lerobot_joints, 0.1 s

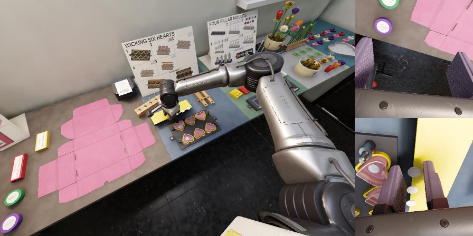R joints 91 45 -108 102 85 -71 -40, 530 -232 848, 5 0 -100, 99 13 5, 25. L joints 101 48 -93 69 95 -97 21, 620 407 1043, 0 0 -100, 0 -100 0, 94. Torso joints 265. Camera 215 -42 1400, 42 -32 -85, -61 -79 0
{"right_j1.pos": 90.7, "right_j2.pos": 44.8, "right_j3.pos": -107.7, "right_j4.pos": 101.6, "right_j5.pos": 84.7, "right_j6.pos": -71.4, "right_j7.pos": -39.5, "right_grip.pos": 27, "left_j1.pos": 100.8, "left_j2.pos": 48.4, "left_j3.pos": -93.0, "left_j4.pos": 69.2, "left_j5.pos": 94.9, "left_j6.pos": -97.2, "left_j7.pos": 21.0, "left_grip.pos": 100, "t1.pos": 265.4}

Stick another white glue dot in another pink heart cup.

{"right_j1.pos": 90.5, "right_j2.pos": 44.8, "right_j3.pos": -107.7, "right_j4.pos": 101.6, "right_j5.pos": 84.5, "right_j6.pos": -71.3, "right_j7.pos": -39.4, "right_grip.pos": 27, "left_j1.pos": 100.8, "left_j2.pos": 48.4, "left_j3.pos": -93.0, "left_j4.pos": 69.2, "left_j5.pos": 94.9, "left_j6.pos": -97.2, "left_j7.pos": 21.0, "left_grip.pos": 100, "t1.pos": 265.3}
